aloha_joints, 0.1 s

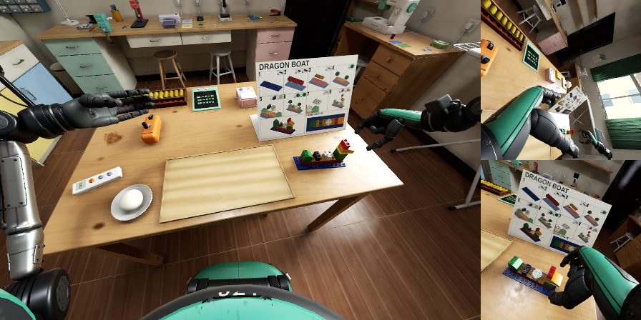R joints 69 94 -71 103 107 -40 2, 490 -408 155, 1 31 -95, 100 7 3, 35, tips 15 12 124, 15 82 125, 6 44 72, -10 40 63, -22 39 56. L joints 17 27 21 107 97 -76 60, 498 240 299, 0 -99 13, -93 5 37, 96, tips 15 12 123, 21 -106 124, 4 -106 125, -13 -107 122, -28 -104 102. Torso joints 230. Base. Head -2 44. Camera 142 -3 513, 61 -2 -79, -3 -100 0
[0.299, 0.472, 0.373, 1.875, 1.700, -1.328, 1.039, 1.00, 0.015, 0.012, 0.123, 0.021, -0.106, 0.124, 0.004, -0.106, 0.125, -0.013, -0.107, 0.122, -0.028, -0.104, 0.102, 1.202, 1.640, -1.239, 1.799, 1.864, -0.693, 0.037, 0.37, 0.015, 0.012, 0.124, 0.015, 0.082, 0.125, 0.006, 0.044, 0.072, -0.010, 0.040, 0.063, -0.022, 0.039, 0.056, 0.230, 0.000, 0.000, 0.000, -0.033, 0.774]

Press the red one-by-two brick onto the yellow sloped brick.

[0.297, 0.472, 0.374, 1.877, 1.700, -1.328, 1.039, 1.00, 0.015, 0.012, 0.123, 0.021, -0.106, 0.124, 0.004, -0.106, 0.125, -0.013, -0.107, 0.122, -0.028, -0.104, 0.102, 1.369, 1.756, -1.371, 1.838, 1.959, -0.751, -0.062, 0.38, 0.015, 0.012, 0.124, 0.015, 0.082, 0.125, 0.006, 0.043, 0.074, -0.010, 0.040, 0.065, -0.022, 0.039, 0.058, 0.230, 0.000, 0.000, 0.000, -0.033, 0.774]
